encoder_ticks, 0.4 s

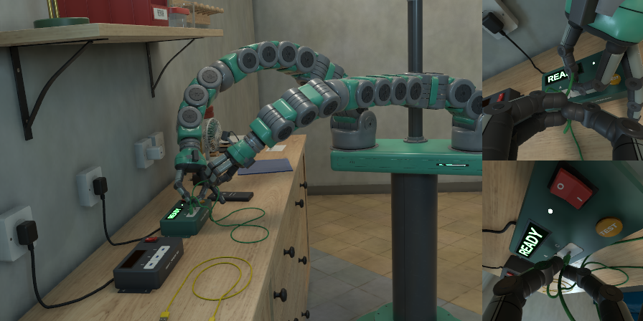R joints 26 19 4 14 34 17 165, 808 -487 868, 52 27 -81, -73 64 -26, 41, tips 0 -8 145, 12 96 134, -12 5 145. L joints -53 27 13 2 30 16 8, 806 -429 918, 40 -68 -62, -88 -9 -47, 0, tips 0 7 130, 12 -3 130, -12 -2 132. Camera 1986 240 1279, -88 -42 -22, -42 91 -8
2343,2267,2097,2208,2435,2246,3922,41,0,-8,145,12,96,134,-12,5,145,1446,2358,2195,2067,2394,2234,2141,0,0,7,130,12,-3,130,-12,-2,132

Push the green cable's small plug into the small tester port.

2342,2266,2097,2209,2436,2245,3920,40,0,-4,143,12,96,134,-12,8,146,1446,2358,2195,2067,2394,2234,2141,0,0,5,128,12,-2,129,-12,2,129
